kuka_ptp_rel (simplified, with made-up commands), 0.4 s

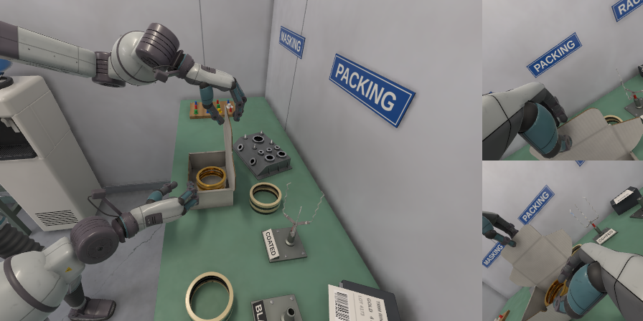R joints 25 21 -47 105 10 -19 95, 592 168 907, 13 96 -24, 99 -13 0, 29, tips 21 33 153, 30 83 154, 6 83 154. L joints 52 51 -36 116 25 -80 53, 730 295 1086, 25 5 -97, -95 -17 -25, 28, tips 22 -34 153, 30 -82 155, 6 -82 155. Torso joints 543. Base. Camera 776 -308 1400, 0 78 -62, 100 2 2

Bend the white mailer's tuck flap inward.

R: PTP_REL {A1 0.02, A2 -0.08, A3 0.00, A4 -0.10, A5 0.02, A6 0.03, A7 -0.06}
R: GRIP(29.7)
L: PTP_REL {A1 -0.11, A2 -0.02, A3 -0.03, A4 -0.10, A5 -0.10, A6 0.16, A7 0.02}
L: GRIP(22.5)
L: SET_thumb({thumb_x -0.1, thumb_y -3.8, thumb_z -0.1})
L: SET_index({index_x 0.0, index_y 4.4, index_z 0.0})
L: SET_middle({middle_x 0.0, middle_y 2.9, middle_z 0.4})
